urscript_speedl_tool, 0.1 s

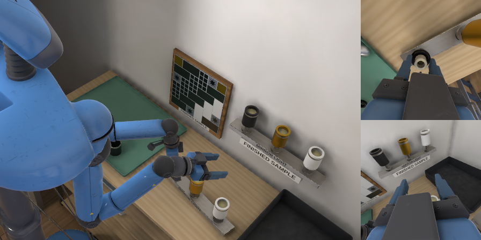R 232 1214 918, 90 32 30, 32 0 -95, 72. L 84 1476 1129, 15 99 0, 3 0 -100, 46. Base. Camera 1573, 5 73 68, 100 -8 0

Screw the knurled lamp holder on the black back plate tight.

speedl(in_tool([0.000, 0.000, 0.000, 0.00, 0.00, 0.00]), a=5) # right
rq_move(59) # right
speedl(in_tool([0.001, -0.002, -0.003, -0.02, -0.39, 0.00]), a=5) # left
rq_move(129) # left
set_base([0.000, 0.000, 0.00])
